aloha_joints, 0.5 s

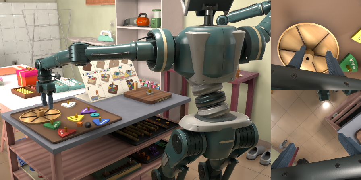R joints -20 128 30 129 122 -72 51, 330 -254 249, 0 0 -100, 0 100 0, 110. L joints 84 85 -103 56 -80 75 -89, 339 695 61, -1 0 -100, -86 -50 1, 51. Torso joints 361. Base. Camera -1065 612 530, 93 -25 -28, -26 -97 -1
[1.468, 1.477, -1.791, 0.986, -1.398, 1.307, -1.556, 0.47, -0.346, 2.238, 0.527, 2.252, 2.126, -1.260, 0.884, 1.00, 0.361, 0.000, 0.000, 0.000]

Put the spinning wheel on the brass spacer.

[1.554, 1.406, -1.963, 0.768, -1.279, 1.294, -1.723, 0.47, -0.343, 2.241, 0.526, 2.250, 2.129, -1.260, 0.882, 1.00, 0.361, 0.000, 0.000, 0.000]
